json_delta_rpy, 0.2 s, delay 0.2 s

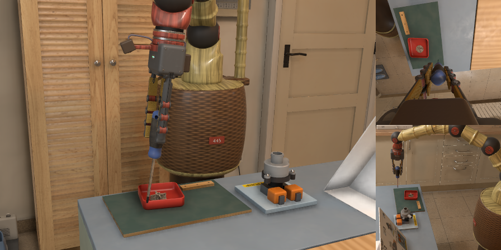R 725 -359 214, 1 -11 -99, 100 1 1, 31. Base. Camera 1520 -568 445, -91 32 -26, 32 95 2

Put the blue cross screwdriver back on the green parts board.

{"arm": {"position": {"x": 1.2, "y": 0.7, "z": -17.7}, "grip": 0.22}}
